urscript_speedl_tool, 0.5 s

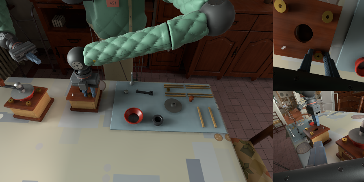R -478 534 654, 84 22 -50, -52 0 -86, 0. L -202 601 503, 0 100 0, 100 0 -7, 28. Base. Camera 716, 2 75 66, 100 -3 0

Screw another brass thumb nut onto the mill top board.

speedl(in_tool([0.000, 0.000, 0.000, 0.00, 0.00, 0.00]), a=5) # right
rq_move(255) # right
speedl(in_tool([0.000, 0.000, 0.000, 0.02, 0.00, -2.07]), a=5) # left
rq_move(190) # left
set_base([0.000, 0.000, 0.000])
